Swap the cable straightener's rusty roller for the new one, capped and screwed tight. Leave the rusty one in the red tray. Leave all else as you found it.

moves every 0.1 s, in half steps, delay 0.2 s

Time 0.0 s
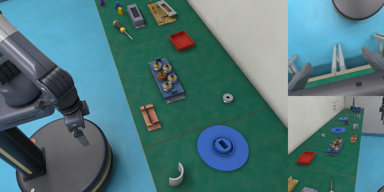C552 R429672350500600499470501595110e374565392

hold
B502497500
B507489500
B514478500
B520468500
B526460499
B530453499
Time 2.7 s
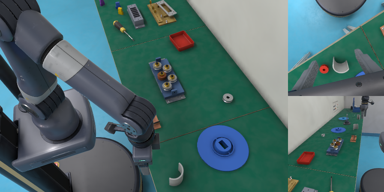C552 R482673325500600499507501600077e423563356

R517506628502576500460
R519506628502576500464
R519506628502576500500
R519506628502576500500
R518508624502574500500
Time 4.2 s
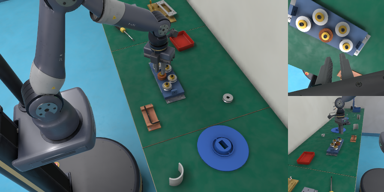C552 R497685423499600499584500446019e439571391

R504504522500516498500
hold
hold
R498498498502500500500
hold
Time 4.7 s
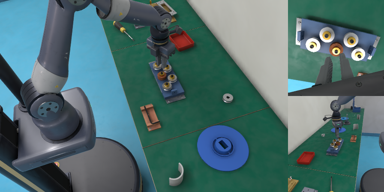C552 R499687432500600499572499430019e442575398

hold
hold
hold
R498498496
hold
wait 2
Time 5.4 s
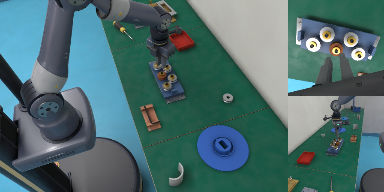C552 R498687432500600500572500430019e442575398

R498514498
R498532498
R498544496
R500546496
R500536498
R498520500
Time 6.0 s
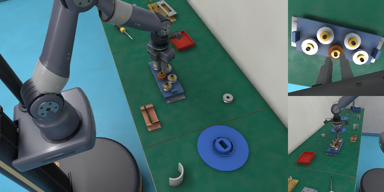C552 R498694432500600500572500430019e445577399

R498506500
R498502498
R500500498500500500482
hold
hold
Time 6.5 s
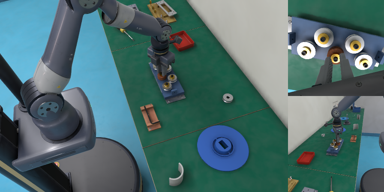C552 R498699432500600500572500431017e447580401

hold
R500498498500496500500
R500498498500476500500
R500498498500454500500
R500498498500442498500
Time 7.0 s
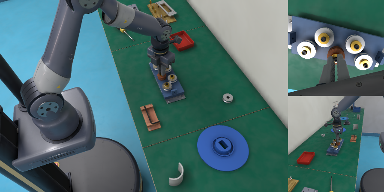C552 R498699432500600500574500433009e448580401

R500498498502444498500
R500498498500464500500
R500498498500488500500
hold
hold
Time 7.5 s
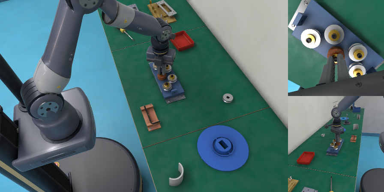C552 R498699432500600500595500469009e448580401

R500498498500452500508
R500498498502402500500
R500498498502384500500
R500498498502380498500
R500498498500382498500
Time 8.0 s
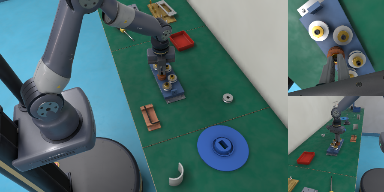C552 R498699432499600500599501515009e448580401

R500498498500380498500
R500498498500382500500
R500498498502382500500
R500498496502380500500
R500498496500380498500
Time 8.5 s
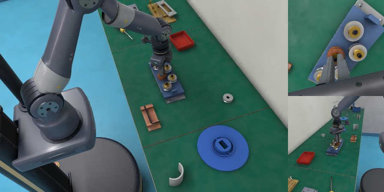C552 R498699432500600500530500595009e448580401

R500498496500382498500
R498498496500384498500
R498498496500384500500
R500498496500380500500
R500498496500382500500
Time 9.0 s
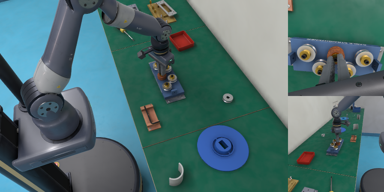C552 R498699432500600500428500569009e447580401

R500498496500382498500
R500498496500382498500
R500498496500382498500
R500498496500382498500
R500498496500384498500
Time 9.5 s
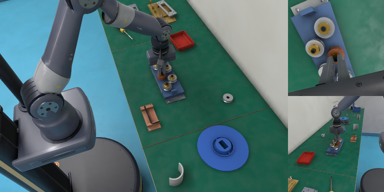C552 R498698432500600500406500465009e448580401

R500498496500382498500
R500498496500380500500
R500498496500380500500
R500498496500396498510
R500498496500478498507
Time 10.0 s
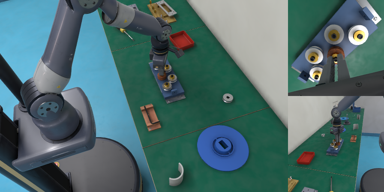C552 R498698432499600500488500401009e447580401

R500498496500570500500
R498498498500610500500
R498498500500620500500
R498500500500616500500
R500500498500616500500
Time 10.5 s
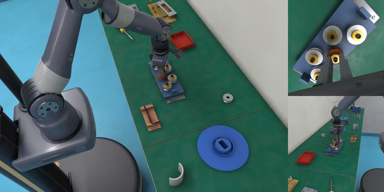C552 R498698432500600500462500408016e447580400

R498500498500620502500
R498498498500618502500
R500498498498618500500
R500498498498616500500
R498500500500620500500
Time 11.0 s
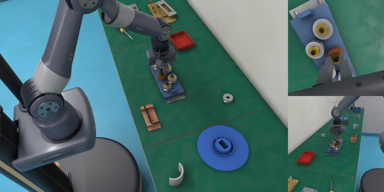C552 R498698432500600500400500492016e447580401

R498500500500620500500
R498498498500620500500
R500498498500618500500
R500498498500620500500
R498500498500618502500
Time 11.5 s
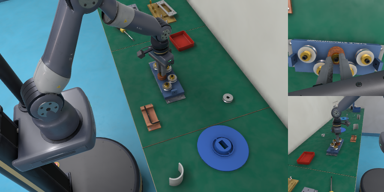C552 R498698432500600500449500586016e447580401

R498500498500618500500
R498498498500620500500
R498498500500620500500
R500498500500618500500
R500498498500616500500
